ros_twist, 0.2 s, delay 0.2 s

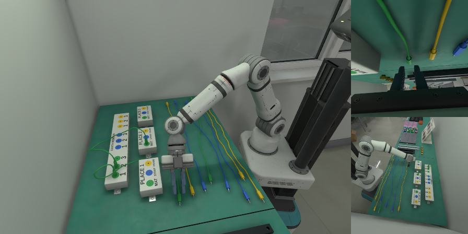R 505 447 838, -13 72 -69, -98 -19 -2, 20. Base. Camera 471 822 1424, 9 -81 -59, -99 -10 -1

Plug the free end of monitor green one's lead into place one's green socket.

twist: {linear: {x: 0.000, y: 0.000, z: 0.000}, angular: {x: 0.01, y: -0.01, z: 0.00}}
gripper: {position: 0.020}
cmd_vel: {linear: {x: 0.000, y: 0.000}, angular: {z: 0.00}}
